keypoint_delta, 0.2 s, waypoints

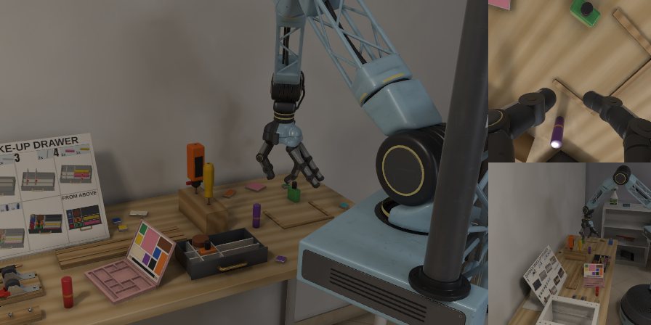R 127 657 1615, -1 100 4, 91 3 -41, 32, tips 0 -29 176, 30 118 163, 0 26 178, -30 124 158. Base. Camera 782, 1 36 93, 100 -3 0

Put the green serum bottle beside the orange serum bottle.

R529500547513502497499499488t500500500i500506494m500499501r500502499 B500500500
